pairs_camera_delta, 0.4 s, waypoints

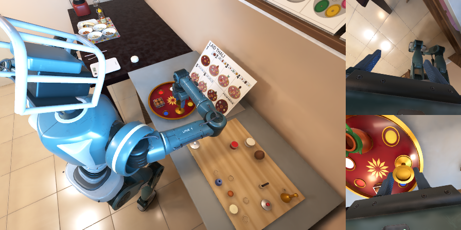R 44 -75 974, 2 57 82, 45 73 -51, 51. L -490 -201 888, 1 57 82, 85 42 -31, 110. Base. Camera 848, -1 -57 -82

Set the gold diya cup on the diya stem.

R: position x=+0 y=+4 z=+5 rotation rx=+0.0 ry=+0.0 rz=+0.1 grip=-8 | L: position x=+0 y=+0 z=+0 | base forward=+0 left=+0 turn_left=+0.0
